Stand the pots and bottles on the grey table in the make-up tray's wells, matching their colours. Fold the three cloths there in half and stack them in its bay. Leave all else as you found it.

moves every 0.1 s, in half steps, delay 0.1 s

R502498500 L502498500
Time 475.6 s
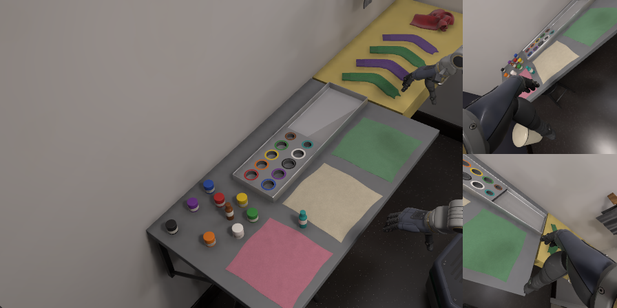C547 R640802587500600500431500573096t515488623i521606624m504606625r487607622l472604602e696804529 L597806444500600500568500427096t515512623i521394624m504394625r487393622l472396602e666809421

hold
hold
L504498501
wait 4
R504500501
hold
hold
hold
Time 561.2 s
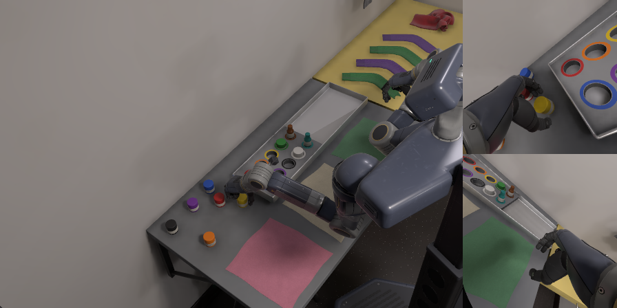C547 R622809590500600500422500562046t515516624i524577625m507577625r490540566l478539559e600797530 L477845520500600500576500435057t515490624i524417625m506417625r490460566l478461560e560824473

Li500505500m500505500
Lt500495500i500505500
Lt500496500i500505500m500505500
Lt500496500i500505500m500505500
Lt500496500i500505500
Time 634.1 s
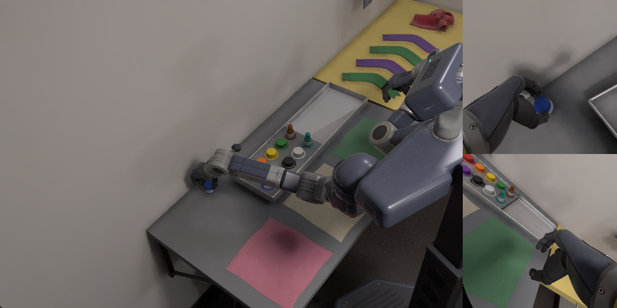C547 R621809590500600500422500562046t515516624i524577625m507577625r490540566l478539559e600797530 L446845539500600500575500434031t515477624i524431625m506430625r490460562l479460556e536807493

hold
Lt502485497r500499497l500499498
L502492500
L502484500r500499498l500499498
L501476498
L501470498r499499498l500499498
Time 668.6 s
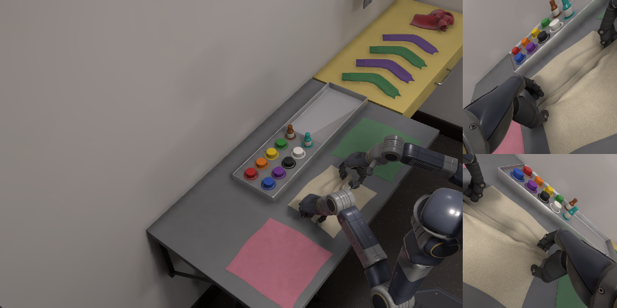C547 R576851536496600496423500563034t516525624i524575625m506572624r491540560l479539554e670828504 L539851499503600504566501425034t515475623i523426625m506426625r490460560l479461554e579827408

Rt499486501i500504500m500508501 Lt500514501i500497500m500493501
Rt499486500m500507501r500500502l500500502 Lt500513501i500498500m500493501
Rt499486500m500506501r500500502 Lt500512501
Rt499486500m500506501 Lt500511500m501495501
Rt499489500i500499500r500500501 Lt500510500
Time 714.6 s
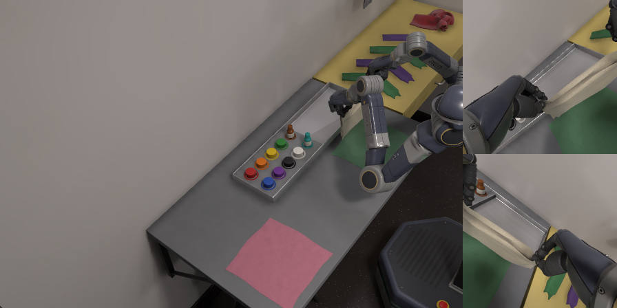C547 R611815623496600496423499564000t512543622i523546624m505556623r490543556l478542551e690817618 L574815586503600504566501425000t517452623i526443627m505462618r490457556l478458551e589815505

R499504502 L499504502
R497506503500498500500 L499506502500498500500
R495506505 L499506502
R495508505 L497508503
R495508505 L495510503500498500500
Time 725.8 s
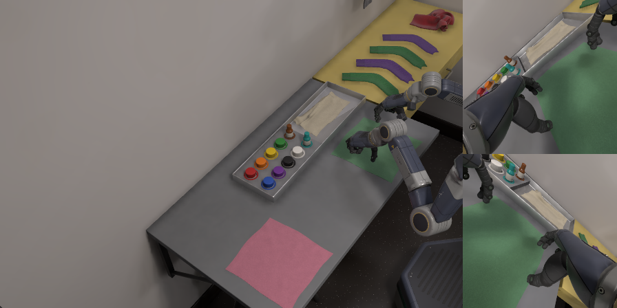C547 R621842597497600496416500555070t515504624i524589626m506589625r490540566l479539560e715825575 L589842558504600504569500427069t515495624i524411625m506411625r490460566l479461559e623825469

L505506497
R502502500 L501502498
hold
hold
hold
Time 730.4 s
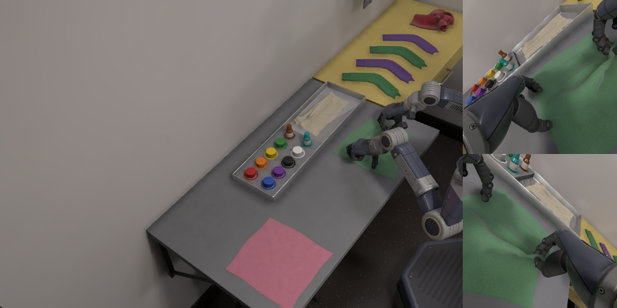C547 R622851596497600496416500555000t516543621i523556624m506561623r490543556l478542551e718827569 L590849557504600504569501427074t515496625i524412626m506401625r490460566l479461559e631827467

Rt502518492i498488496m499493498 L510500498500500502500m500509501
L507500496500500502500
Rt502519492i498487496 L506500499
R501502498t502520491i497487495m500492497 L506502499
L504506499
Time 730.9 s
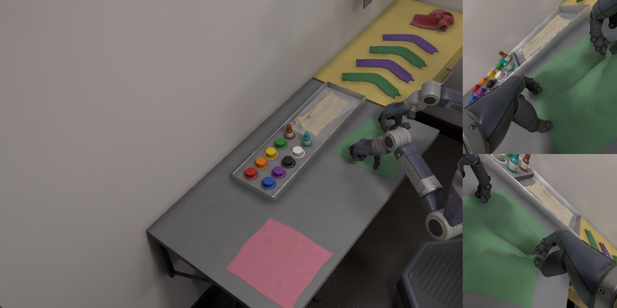C547 R622851596497600496416500555000t516543622i524555625m506561623r490543556l478542551e718827569 L592850557502600505569502427070t515496625i524411626m506410625r490460566l479461559e633828467

Rt502521491i497486495 L502506500
L502506500
Rm499491496 L502506500t500501500
Rt502522490 L501508498t501497500i500501500m500502500
Ri496485494m500490496 Lt501492500i500503500m500504499r500500497l500499498
Rm500490496 Lt501491500i500504500m500505499l501500497
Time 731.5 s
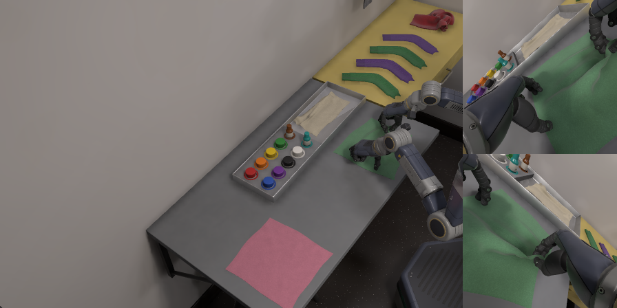C547 R622851596497600496416500555000t516542622i524555626m506560624r490543556l478542551e718827569 L592851557502600505569502427070t514496625i524411626m506410625r490460566l479461559e634828466

L500508500l501499497
Rt502523489 Lt500494500i500502500m500503500r500500497l501499498
Lt500495500l500500498
Lt500496500l500499498
Lt500497500m500501501r500499499l500500499
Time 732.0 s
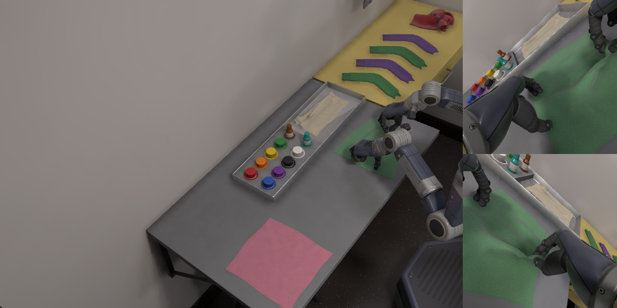C547 R622851595497600496416500555000t516542623i523555626m506559624r490543556l478542551e718827569 L592851556503600504569501427064t515495624i524415626m506415625r490460561l479460555e634828467

L500504500r500499501l500500501
L502500500l500500502
L500498500r500500502l500500502
L499494502r500501502l500500502
L497494505
L495496505i500499500m500498500r500501503l500501503
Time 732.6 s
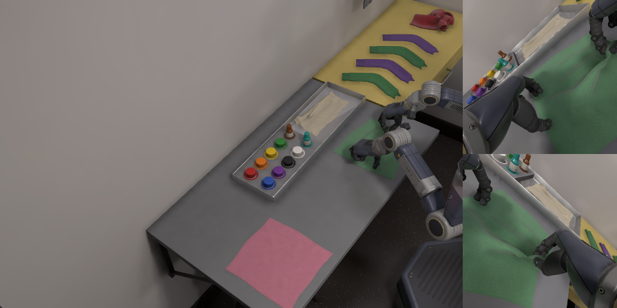C547 R622851595497600496416500555000t516542623i523555626m506560624r490543556l478542551e718827569 L592850557502600505569502427061t515492624i524415626m506416626r491459563l479460557e633828467

L497502505t500503500i500495500m500495500
L499506502500500502500
Rt503523489 L498508500t500503500
L500508500t500502500
hold
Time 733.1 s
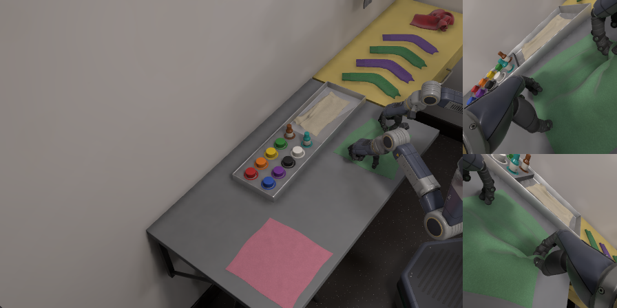C547 R622851595497600496416500555000t516542623i523555626m506560624r490543556l478542551e718827569 L591851558502600505569502427068t515495624i524411626m506411625r491460566l478461560e632828467

Lt500498500m500502500
Lt500495500i500501500
Lt500488500i500504500m500505499r499499498l501499498
Lt501481499i499508500m500509499r500500497
Lt501479499i499508500m500510499l501500497
Lt501472497i499511500m500511499r500500497l500500498
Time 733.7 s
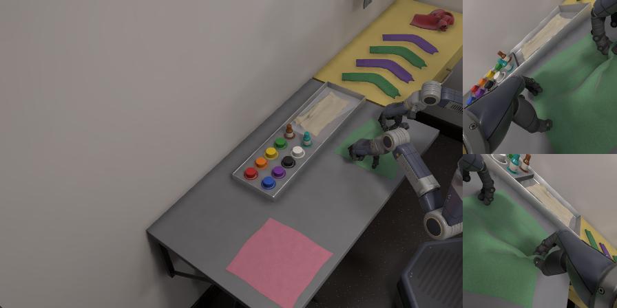C547 R622851595497600496416500555000t516542623i523555626m506559624r490543556l478542551e718827569 L591851558502600504569502427063t515493624i524414626m506416625r490460564l479460558e632828467

Li500509499m500509499r500500497l500500498
L497508503502500501500t500499500i501500500m500498501r500500499l500500499
Lt500509501i501496500r500500505l500500503
Lt500512501r499499504
Lt500512501m500497501r499499503
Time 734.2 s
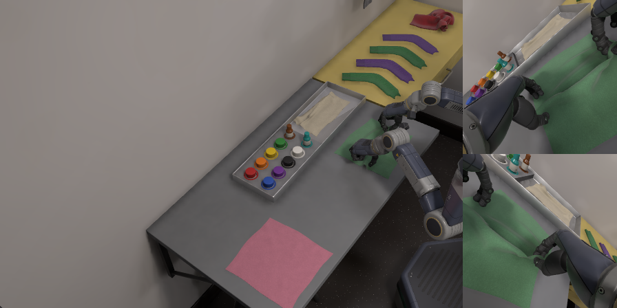C547 R622851595497600496416500555000t516542623i523555626m506559624r490543556l478542551e718827569 L591851558502600505569502427042t515480624i523422626m506422625r491460562l479461556e632828467

Lt500512501r500500501
Lt500512500m500498500l500501501
R502500500500500500500 L502500500t500513500
Lt500514500m500498500
R500500500 Lt500510500m500499500
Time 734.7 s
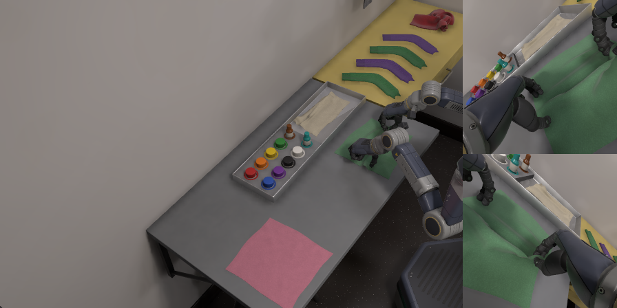C547 R622851595497600496416500555000t516542623i523555626m506559624r490543556l478542551e718827569 L591851559502600505568502427055t515490624i524420626m506419625r490460566l478461560e631827467

Lt500505500m500501500
Lt500503500m500501500
L501500498t500501500
Lt500499500
Lt500498501
Lt500497501
Lt499496500
L500502500t499496500
L500504500t499495500
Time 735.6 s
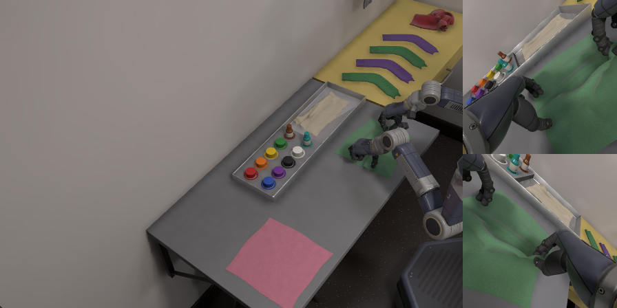C547 R622851595497600496416500555000t516542623i523555626m506559624r490543556l478542551e718827569 L591851558502600505569502427056t515492625i524420625m506420625r490460566l478461560e631828467

L500504500t500494500
Lt500493500
Lt500493499
Lt500492499
Lt500491499
hold
Lt500492500
hold
Lt500496500i500496500m500496500
Lt500497500m500495500
L500502500t500496500i500504500m500503500
Lt500498500i500505500
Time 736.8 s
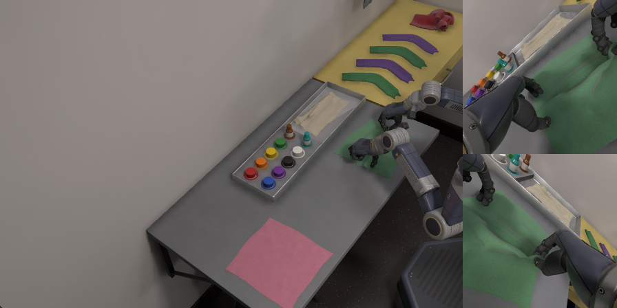C547 R622851595497600496416500555000t516542623i523555626m506559624r490543556l478542551e717827569 L591851558502600505569502427055t515488624i524417626m506417625r490460566l478461560e631827467

Lt500499500
Li500505500m500505500
Lt500499500i500505500m500505500
Li500505500m500505500
Lt500499500i500506500m500505500
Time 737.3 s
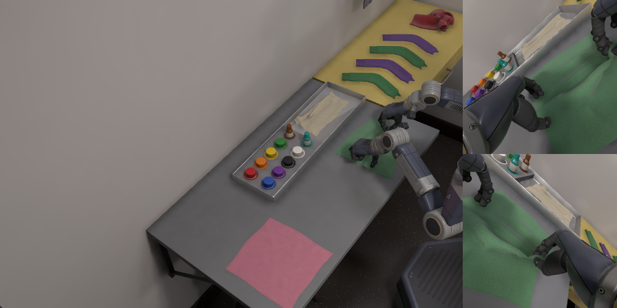C547 R622851595497600496416500555000t516542623i523555626m506559624r490543556l478542551e717827569 L591851558502600505569502427048t515488624i524425626m506424625r490460566l478461560e631828467

Li500506500m500505500
Li500506500m500505500
Li500506500m500505500
Li500506500m500505500
Li500506500m500506500
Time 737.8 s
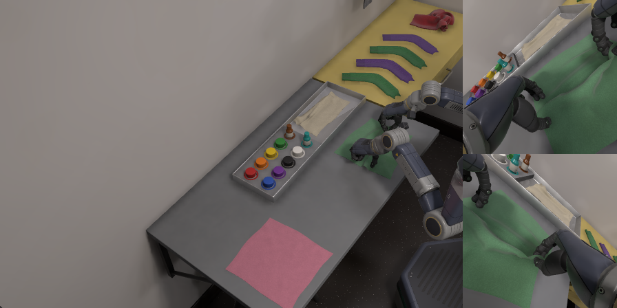C547 R622851595497600496416500555000t516542623i523555626m506559624r490543556l478542551e717827569 L591851558502600505569502427042t515489624i524434626m506430626r490460566l478461560e631828467

L501504498i500506500m500506500
Li500506500m500506499
Li500506500m500502499
Li500506500
Li500506499
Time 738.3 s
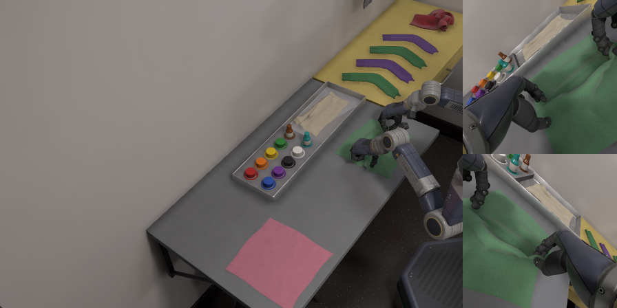C547 R622851596497600496416500555000t516542623i523555626m506559624r490543556l478542551e717827569 L591851558501600505569503427035t515488624i524443626m507434626r490460566l478461560e632828467

Li500507499
Li500506499
hold
Lt500491499i499501499m500503499
Lt501480498i498505498m499508498r500500498l501499498
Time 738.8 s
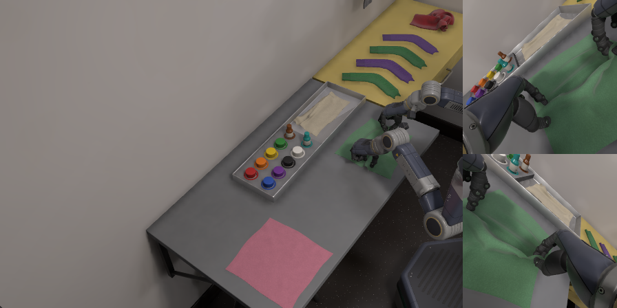C547 R622851595497600496416500555000t516542623i523555626m506559624r490543556l478542551e717827569 L591851558502600505569502427030t515487624i524452625m507433625r490460566l478461560e632828467

Lt502470494i497509495m499513495r500500497
Lt503468492i497511495m499513495l501499497
Lt502476492i496510495m500511496r500500497l501500497
Lt502480494i496509496r500500497
Lt502482494m500505499r500500497l500500498
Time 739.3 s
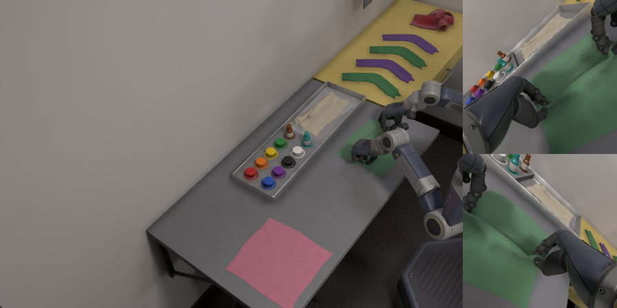C547 R622851595497600496416500555000t516542623i523555626m506559624r490543556l478542551e717827569 L591851558502600505569502427000t515467622i524456623m506448620r490460563l479460557e632828467

Lt502480493m500506499r500500497l500500498
Lt503480493l500500498
Li496512494m499506499r500499497l500499498
Lt503479492m499506498l500499498
Ll500499498
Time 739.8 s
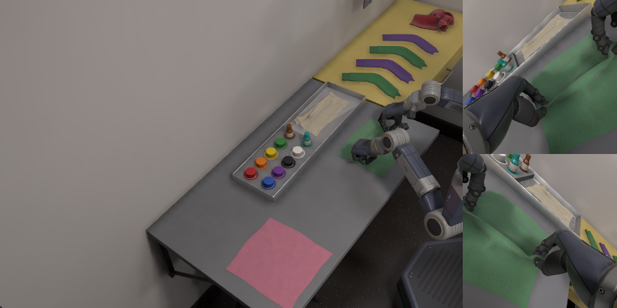C547 R622851595497600496416500555000t516542623i523555626m506559624r490543556l478542551e717827569 L591851558502600505569502427000t515465622i523454624m506451621r491460559l479460553e632828467

Lt503479492m500506497r499499499
hold
Lt502485495i498507497m500501499r500500501l500500501
L502498500t501497499i501492500m500491502r500502503l500500503
Lt500507502i501484502m500483504r500501506l501502507
Lt500509502i500485500m501483503l500501504
Lt499511502i500484500m501487502r500500503l500500503
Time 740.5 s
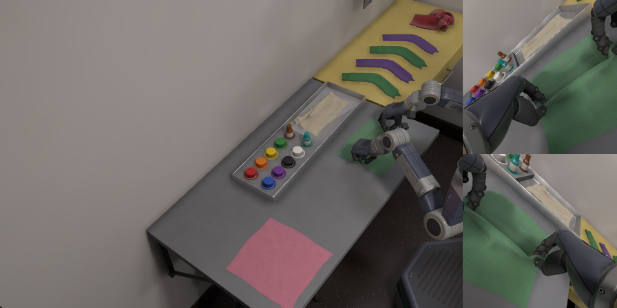C547 R622851595497600496416500555000t516542623i523555626m506559624r490543556l478542551e717827569 L591851558502600505569502427004t515464622i524447625m506443623r490460560l478460555e632828467

Lt500507501m501492501r500500502l500500502
Lt500506501i500495500m500495501r500500502
Lr500500502
L500500498r500500502l500500501
L500498500t500502501i500499501m500498501
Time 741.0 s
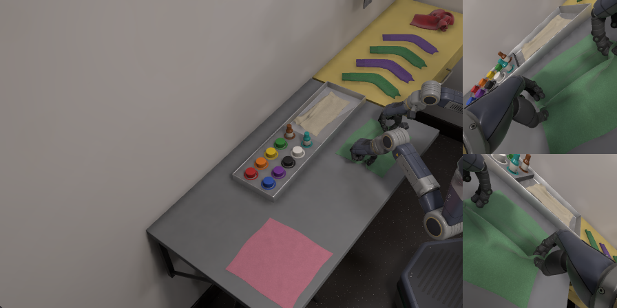C547 R622851595497600496416500555000t516542623i523555626m506559624r490543556l478542551e718827569 L591851558502600505569502427027t515473624i524432625m507430625r490460565l478461559e632828467

L498496500500500498500t500495499i500501500m500502499
L499496502t501489498i499503500m500505499r500500497l501500498
L499496502500500498500t501488497i499504499m500506498
L499498502498500499500t500493498l501499497
Lt500499500m500501500r500500497l501500497
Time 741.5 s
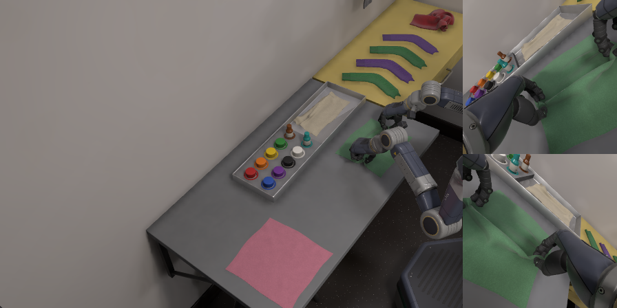C547 R622851595497600496416500555000t516542623i523555626m506559624r490543556l478542551e718827569 L590850559503600504569501427015t516465622i523435625m506434624r490460563l479461558e629827468

L498500500t499510503i501497501m500498502r500500502l500500502
L498502500i501497501r500499503l500500502
L500504500l500500502
L502506500t500503500r500500502l500500501
L502506500m500499500
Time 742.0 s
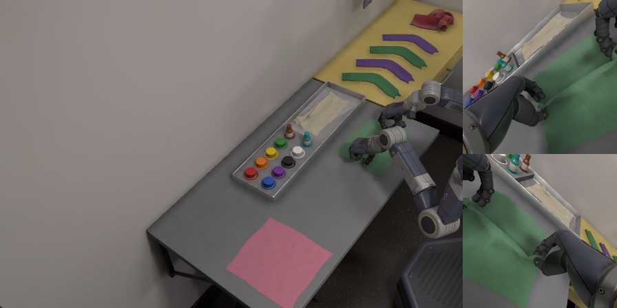C547 R622851595497600496416500555000t516542623i523555626m506559624r490543556l478542551e718827569 L589851559503600504569500427024t515473625i524433625m506434625r490459565l479460558e628827468

Ll500501501
hold
Lt500501500
Lm500498501
hold
Lt500501500
L503506497500500498500m500497501
L502504500497500495500
L502502500494500491500t500502500
hold
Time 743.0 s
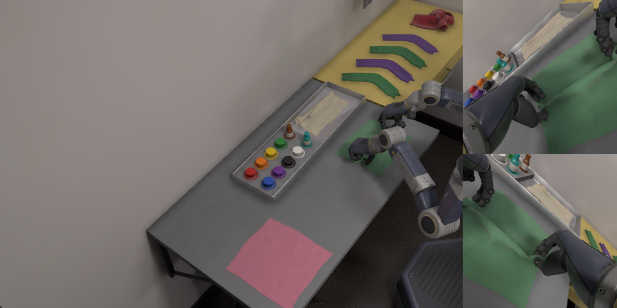C547 R622851595497600496416500555000t516542623i523555626m506559624r490543556l478542551e717827569 L589851559505600503569499427025t515473624i524433626m506433625r490460566l479461559e627826468

Lt500500501
L502504500498500499500
Lt500499500i500501500m500499501
Lt501489497i499507498m500504499r500499499l500500499
L503504497t502480493i499511497m500509497r500500497l501500497
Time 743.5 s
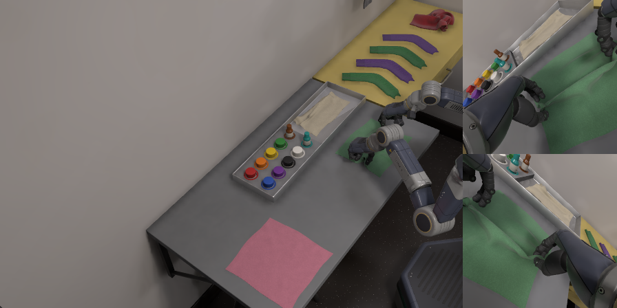C547 R622851595497600496416500555000t516542623i523555626m506559624r490543556l478542551e718827569 L589851559507600500568496427026t515474625i524433626m506433625r490460566l479461559e624826469

Lt502478493i498512497m500510497
Lt502481493i499510497m499510496r500500497
Lt501488496i499507498m499507498r500500497l501499497
Lt501488495i499508497m499507498r500500497
Lt501487495i499509497m500507498r500500497
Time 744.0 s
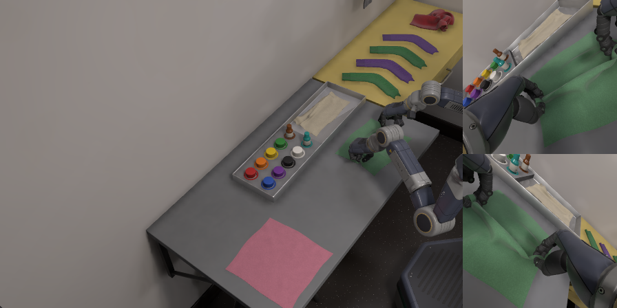C547 R622851595497600496416500555000t516542623i523555626m506559624r490543556l478542551e718827569 L590851559507600500568495427000t516456620i523442623m506442622r490460562l479461556e625826469

Lt502486494i499511497m500507498r500500497l500500498
Lm500508498l500500498
L502502500t501485493i498512496m500508497r500499497
Li497513496m500508497l500499499
Lt501484493m500508497l500499499
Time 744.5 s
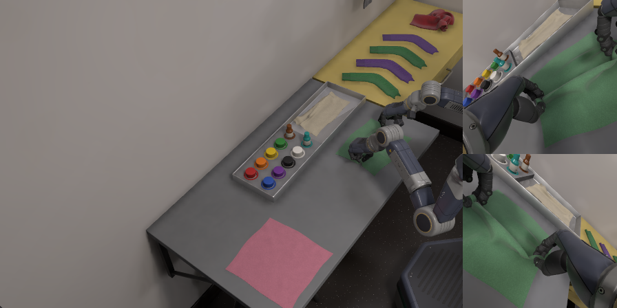C547 R622851595497600496416500555000t516542623i523555626m506559624r490543556l478542551e718827569 L589851559507600500569495427000t517456620i523443624m506445623r491459557l479460552e624826469

Lr499499499
Lt501482492i498513495m499509496l500499499
Li498514495r499499499
Lr500498499
hold
Lt502481492m500509496
Lt502481491
Li498514494
Lt501480491i497515494m499510495
Li497515494
Lt501480491
R502498500 L501502498
R502494500 L501498498
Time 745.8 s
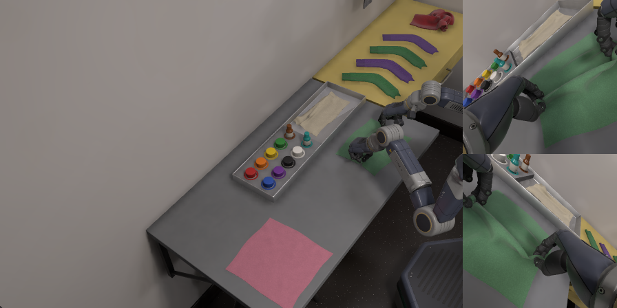C547 R622851595497600496416500555000t516542623i523555626m506559624r490543556l478542551e718827569 L590851559507600500568495427000t517456622i524443625m505446623r490457556l478459551e624826469

R502490500 L501494498
R500488498 L501490498
R500484498 L502486500
R501482498 L502482500
R502478500 L502476500
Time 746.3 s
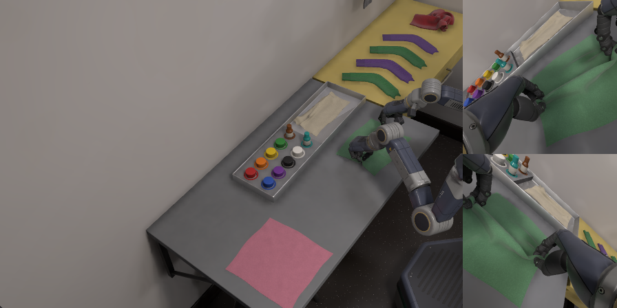C547 R622848596497600496416500555000t516542623i523555626m506559624r490543556l478542551e717826570 L590848559507600500569495427000t517456622i524443626m505448623r490457556l478459551e623825470

R502472500 L502472500
R502468500 L501468498
R500464500 L501464498
R500462500 L500460500502502501500
R502458500 L500460500
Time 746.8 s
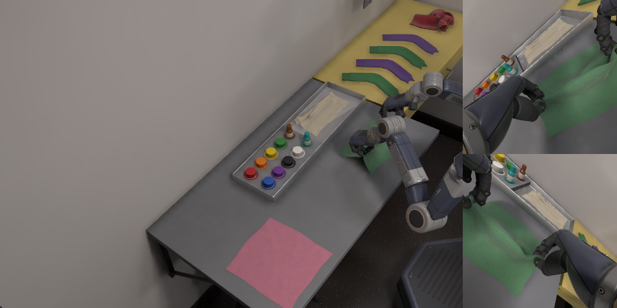C547 R622840596497600496416500555000t516542623i523555626m506559624r490543556l478542551e715825575 L590840559507600500568495427000t517456622i524443626m505448623r490457556l478459551e619824471

R502456500 L501458498502500501500
R500456498500502500500 L501456498e469486508
R500456500 L500454500500502502500
R500456502 L500456498500502502500
R500460502 L502460500
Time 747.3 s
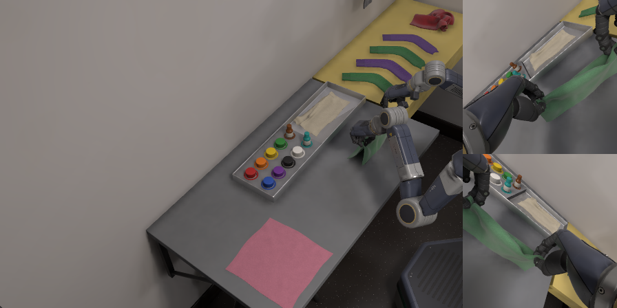C547 R622828596497600496417500556000t516542623i523555626m506559624r490543556l478542551e710821582 L589828559505600502568498426000t517456622i524443626m505448623r490457556l478459551e612820474

R500462500e483480531 L500462500500500502500
R500466500e484480529 L500466498
R500470500 L501470498502500501500
R502474500 L501474498
R502478500 L502478500
